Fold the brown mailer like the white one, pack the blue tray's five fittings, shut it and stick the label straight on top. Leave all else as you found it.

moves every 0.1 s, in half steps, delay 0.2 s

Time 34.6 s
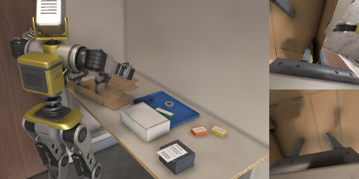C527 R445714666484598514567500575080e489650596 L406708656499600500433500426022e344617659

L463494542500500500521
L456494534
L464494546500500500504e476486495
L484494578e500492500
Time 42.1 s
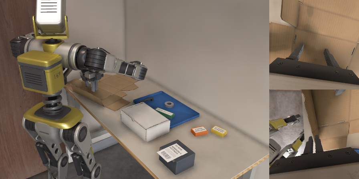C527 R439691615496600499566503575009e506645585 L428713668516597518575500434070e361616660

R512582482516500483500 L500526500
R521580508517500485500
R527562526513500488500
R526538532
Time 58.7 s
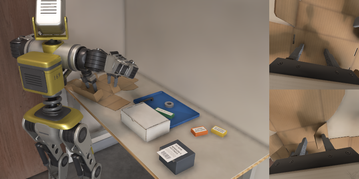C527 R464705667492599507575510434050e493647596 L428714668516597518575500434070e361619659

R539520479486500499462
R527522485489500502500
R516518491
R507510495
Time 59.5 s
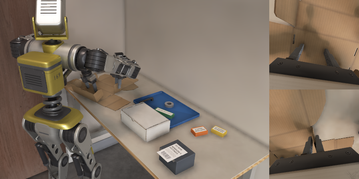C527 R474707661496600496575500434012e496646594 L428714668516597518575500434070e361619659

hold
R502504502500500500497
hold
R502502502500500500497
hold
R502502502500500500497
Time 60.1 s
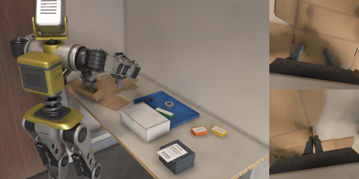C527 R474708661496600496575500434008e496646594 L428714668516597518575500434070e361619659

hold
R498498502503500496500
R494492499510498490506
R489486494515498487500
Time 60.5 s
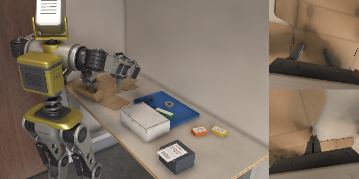C527 R474708661496600497575501434002e497646594 L428714668516597518575500434070e361619659

R484482489517498487500
R479480484515498489500e522496484
R476482479514498491500
R472484478514498491500
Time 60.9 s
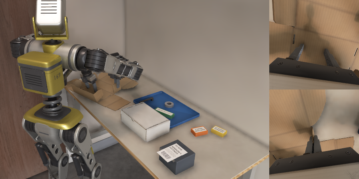C527 R473706659507599508575500434003e500647590 L428714668516597518575500433070e361619659

R470488476512498492500
R467494473509496494500
R465500473507496495500
R463506472505496497500
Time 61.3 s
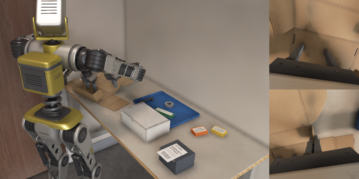C527 R469703654518596520574500433003e504647587 L428714667516597517574500433070e361619659

R465514473503496496500
R465520473500494500500
R467526473497494504500
R468530477
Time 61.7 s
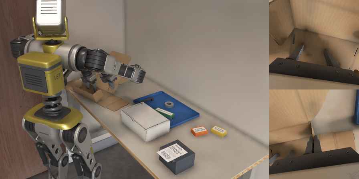C527 R465703649525593527574500433003e503650585 L428714667516597517574500432070e361619659

R471532480
R480536488
R488542498
R495546505
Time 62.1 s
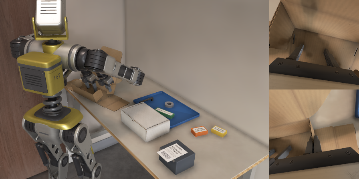C527 R461706645526592529574500433003e502652584 L428714667516597518574500432070e361619659

R498548508495496505500e496506497
R500548508 L498528502
R502544509
R502536509
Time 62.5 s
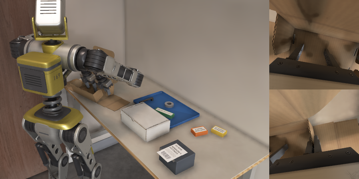C527 R459711644525593527575500433003e501654583 L428714668516597518574500433070e361619659

hold
hold
R503526507497498504490 L485492491492528509500e481496502
L475456483487556516500e471474504
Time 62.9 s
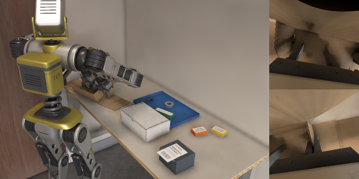C527 R459714644524593527575500434003e500655583 L428714668516597519575500434070e361619659

L476432489489568516500
L477434493491570515527
L479454502495570513500
L484470509498570510500
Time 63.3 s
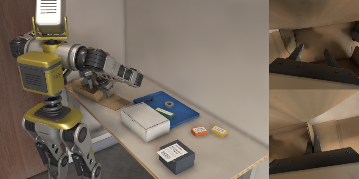C527 R459714644524593527575500434003e501654583 L423704665511599506542501409070e356614660

L487478512500570508500e496482499
L487478516501570506500
L484478517501572506500
L484478519501570506500
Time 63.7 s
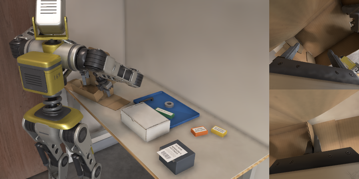C527 R459714644524593527575500434002e501655583 L419697666506600501490502400097e353609660

L482484519500566508500
L479490524501558506500e494488499
L473506533501536504500e488500500
L470524539500512502500e480516500
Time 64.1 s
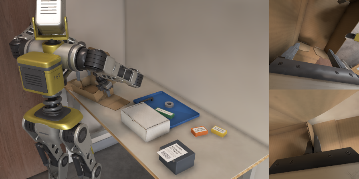C527 R459714644524593527575500434002e501655583 L415692670501600500442500418097e351607660

L479530524e492514500
L494526511500500500472
L500526502
R504526501498498502512 L498532500500500500460
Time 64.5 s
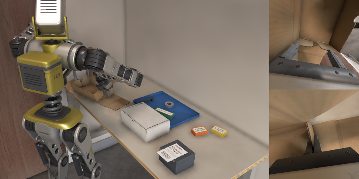C527 R459714644524593527575500434002e500654583 L411695676500600500434500425097e348608660

L500526500500500500480
R504524501 L498522500
R507510495496500501500
R504488493
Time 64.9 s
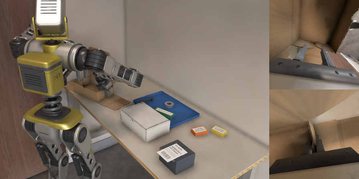C527 R458714645523593528576501435014e500655583 L411698676500600500434500425048e349610660

R493452484495500503500
R484416480495500505500
R489412471491500504500e516468509
R503424464488500508486e525468499
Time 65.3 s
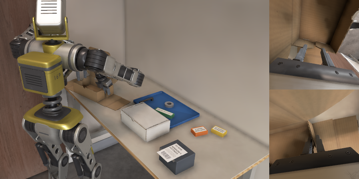C527 R457707642521594526576501435014e502654583 L411698676500600501434501425048e349610660

R533460449480500516500e544478466
R562498437473500521500e558486432
R574524435478498518500e555488417
R571536439483496513500e550486414
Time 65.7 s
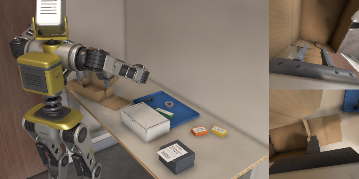C527 R461694632512598515576501435000e508648581 L411698676500600501434501425048e349610660

R571544443488494508500
R568548444491494506500
R564552445493494507500
R556552454493494505500
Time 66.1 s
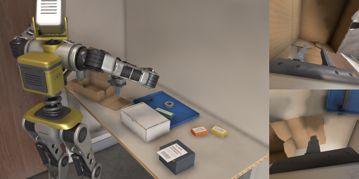C527 R477701618503600504578500437000e519645562 L411698676500600501434501425048e349610660

R536550473
R516544491
R504526499
R502510500
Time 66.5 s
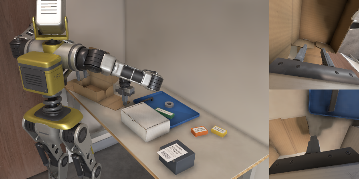C527 R487712609500600500580500440000e523643549 L411698676500600501434501425048e349610660

hold
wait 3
R499500504
hold
R500500502
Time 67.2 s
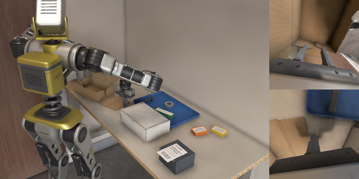C527 R487714609500600500580500440000e523644548 L411698676500600501434501425048e349610660

R500500502
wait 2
R499508506
R498512512500498502500
R491510515
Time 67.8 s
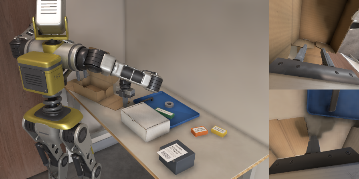C527 R487714609500600500580500440000e522644549 L411698676500600501434501425048e349610660

R487504516500500498500
R489498512514500493500
R492492509529500489500
R493488507536500493500
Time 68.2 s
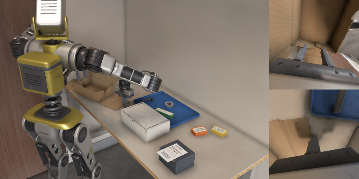C527 R486716611501600500580499440000e521645551 L411698676500600501434501425048e349610660

R493486507537502497500
R490484508535506509500
R488482510531508518500 L499518496
R485478511527508526500
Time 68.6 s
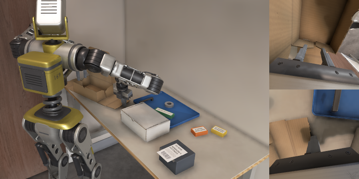C527 R486713612507597523580508440000e523644543 L411698677500600501434501425047e349610660

R483476513523508527500
R478476516518504522500
R473478521511500516500
R471480525503498507500
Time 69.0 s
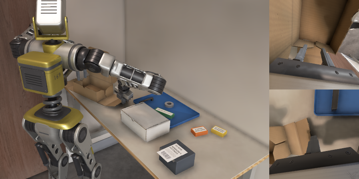C527 R484709613495591542572532439000e525638533 L411698676500600501434501425048e349610660

R468482526496498497500e497520536
R466488528493498495500e494526550
R466496528491500492500
R468502526492500490500
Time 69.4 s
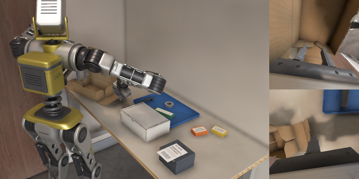C527 R479704617491589545570537440000e524639536 L411698676500600501434501425048e349610660

R471500523494500491500
R478482518500502490500
R483466515508502491512
R478462518516502493500
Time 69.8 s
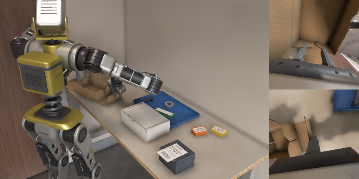C527 R473703623498592540573529438000e522646547 L411698676500600501434501425048e349610660

R475470522519504496518
R473478523519506498500
R471482525519506498512
R468490526514504501500
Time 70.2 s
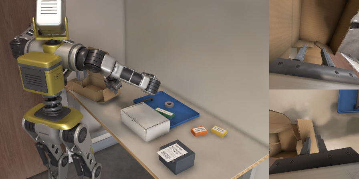C527 R469696626504588548573530438024e520649551 L411698676500600501434501425048e349610660

R468498528507500505513
R465504530505498507500e482514527
R463508531505500507508e480516529
R461516533505500505500e476522530
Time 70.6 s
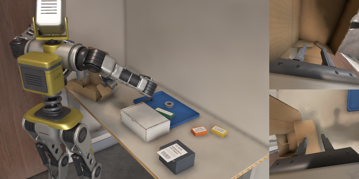C527 R462694631506582557570537439048e516654556 L411698676500600501434501425048e349610660

R461518533503498505500
R469512531500498502500
R480508529496500497500
R489514526493500493500
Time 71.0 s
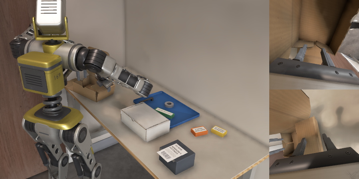C527 R454696638502580560569542441056e511658563 L411698676500600501434501425048e349610660

R497524524488500487500
R507528518482500480500
R513530515479500473495
R518532512479500471500
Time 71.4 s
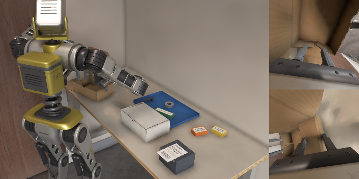C527 R451698644506583556571536439057e505660570 L411698676500600501434501425049e349610660

R520530510483502474489
R521526506485502475500
R522524502489502473489
R520520500496502481500e493496513
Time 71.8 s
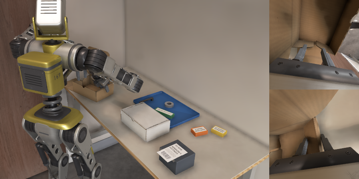C527 R453704646522587544576513436044e499660579 L411698676500600501434501425049e349610660

R521516498502500488489
R521514498505500493500
R515512497507500495500
R511508498
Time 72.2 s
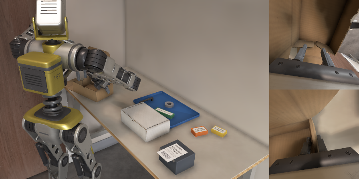C527 R457708646535584541576500435023e497659582 L411698676500600501434501425049e349610660

R508506500500502498500
hold
R506504499498500498477
hold
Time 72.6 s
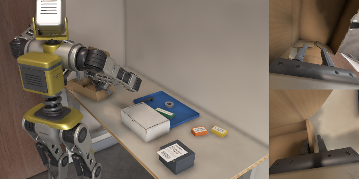C527 R459709645536582544576501435023e498660581 L411698676500600501434501425049e349610660

hold
hold
hold
hold
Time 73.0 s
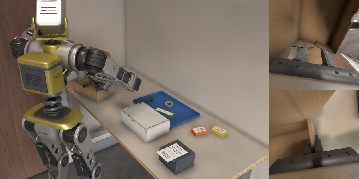C527 R459709645537582544576500435009e498660581 L411698676500600501434501425048e349610660

hold
R504516501500500500509
R502530500
R504538499496500497509
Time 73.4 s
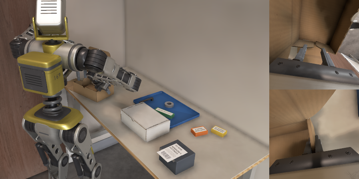C527 R459709645537582543576500435008e498660581 L411698676500600501434501425048e349610660

R507542497493500495500
R509540496490498488500
R513538495488500479500
R518538491485502475509
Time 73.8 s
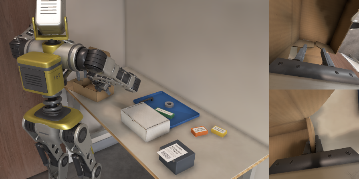C527 R459711645537583541576498435010e497660581 L411698676500600501434501425048e349610660

R521538488482504470500
R523538486480506467509
R524536484480508467509
R523538486485510473509
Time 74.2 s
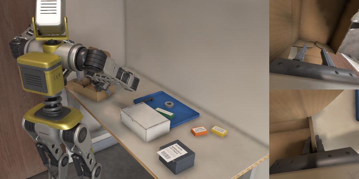C527 R459711645542583537578488439015e495660583 L411698676500600501434501425048e349610660

R521538488490510478539
R521540488493508482500
hold
hold
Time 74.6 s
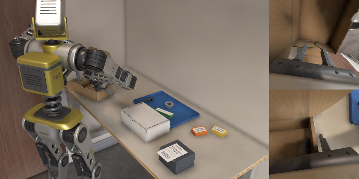C527 R460711644550581529576475440051e491660587 L411698676501600501434501425048e349610660

hold
hold
R515532499506502491500
R511520506510502500500e509498494
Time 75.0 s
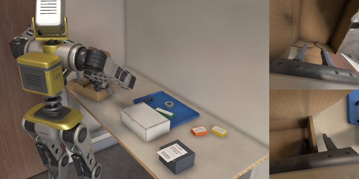C527 R460711643552581527575472439058e491660587 L411698676501600501434501425048e349610660

R507504518516502511497
R505492524518504524500
R498484522513502535497
R495484513509502526500
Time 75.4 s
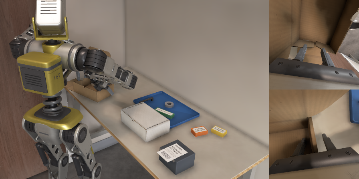C527 R460710645546583531576482437055e493659587 L411698676500600501434501425048e349610660

R497494504504500509497
hold
R500502500500500500497
hold
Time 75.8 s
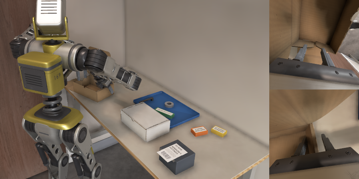C527 R460708647533588535577497436050e498659582 L411698676500600501434501425048e349610660

R500502502498500500497
hold
R500502502500500500497
hold
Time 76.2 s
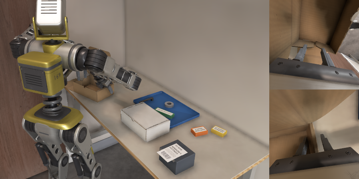C527 R460708647533588535577497436044e497659582 L411698676500600501434501425048e349610660

R502502500500500500497
hold
R502502500500500500497
hold
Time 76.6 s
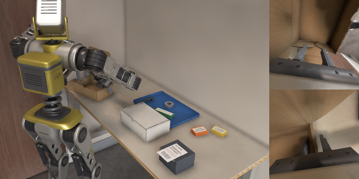C527 R460708647533588535577497436038e497659582 L411698676500600501434501425048e349610660

R500502502500500498497
R493502505509498498500
R489504506515498497490
R498510502513500495500
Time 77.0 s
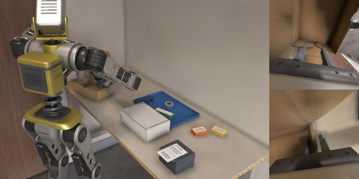C527 R460708647534587536577497436033e497659582 L411698676500600501434501425048e349610660

R506510499507500493500
R507508497503500496500
hold
R502504500
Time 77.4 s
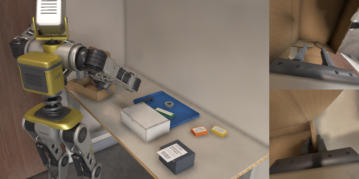C527 R459709647536582544577500436023e497660581 L411698676500600501434501425048e349610660

R502502502500500500477
hold
hold
R498502502
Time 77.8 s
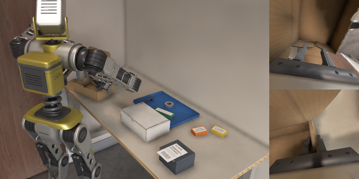C527 R460709647537582544577500436010e497660580 L411698677500600501434501425048e349610660

hold
hold
R500516502500500500509
R502530500
R504538499496500497509
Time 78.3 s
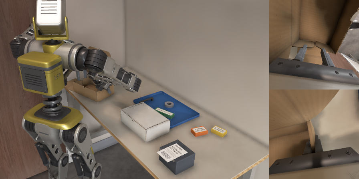C527 R460709647537582544577500436009e497660580 L411698677500600501434501425048e349610660

R505544497493500495500
R511542496491500486500e485504511
R513542495488500477500
R518540491485502473509
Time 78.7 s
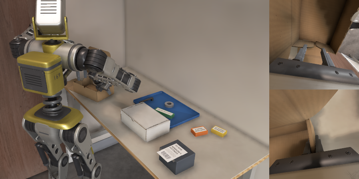C527 R460711647536584541577498436010e497661580 L411698677500600501434501425048e349610660

R520540490482504468509
R523540486480508465509
R525540487482508466509
R523540486485510471509
